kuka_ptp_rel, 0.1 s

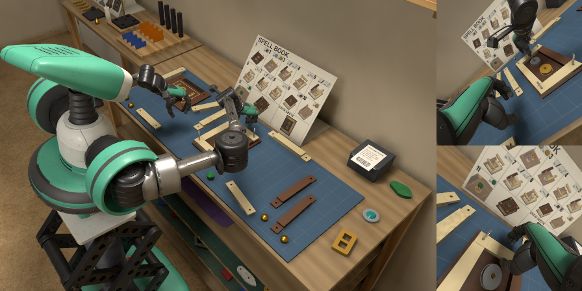R joints 93 18 -98 75 55 -63 68, 632 -14 57, 0 0 -100, 100 0 0, 36, tips 15 21 124, 24 73 125, 6 73 125, -10 41 66, -22 39 59. L joints 41 42 -34 136 36 -103 49, 427 136 134, 0 0 -100, -100 8 0, 36, tips 15 -21 124, 23 -72 125, 6 -73 125, -10 -41 66, -22 -39 59. Torso joints 258. Base. Camera -193 -859 1081, 46 56 -70, 77 -63 0

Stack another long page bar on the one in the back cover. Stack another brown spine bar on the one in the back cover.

R: PTP_REL {A1 1.71, A2 2.58, A3 0.72, A4 2.58, A5 1.99, A6 -0.13, A7 -2.88}
R: GRIP(36.6)
L: PTP_REL {A1 0.04, A2 0.61, A3 0.70, A4 -3.23, A5 3.70, A6 5.01, A7 -7.39}
L: GRIP(36.7)
